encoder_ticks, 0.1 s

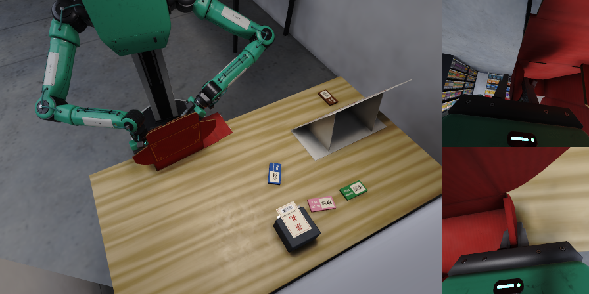R joints 54 27 -72 97 42 -80 51, 622 -68 806, 36 9 -93, 25 -97 1, 9. L joints 43 56 -75 117 82 -28 147, 472 100 829, 20 -79 -58, 97 24 1, 30. Torso joints 641. Base. Camera 1278 98 1777, -54 12 -83, 27 96 -3
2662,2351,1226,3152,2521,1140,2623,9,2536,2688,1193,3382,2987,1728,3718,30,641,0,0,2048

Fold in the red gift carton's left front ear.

2663,2349,1225,3148,2528,1137,2620,4,2548,2745,1200,3418,3021,1715,3689,30,640,0,0,2048
